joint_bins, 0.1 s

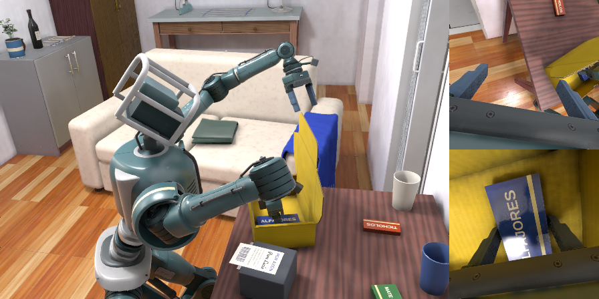R joints 125 25 -123 120 -80 63 95, 390 -90 17, 17 -3 -98, -16 -99 0, 76. L joints 117 33 -90 50 120 -95 -25, 592 219 280, 20 -46 -87, -78 -61 14, 110. Torso joints 260. Base. Camera 64 -1088 841, 15 87 -46, 98 -19 -5

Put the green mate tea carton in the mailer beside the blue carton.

133 131 133 127 136 134 123 176 128 128 128 128 128 128 128 255 128 128 128 128
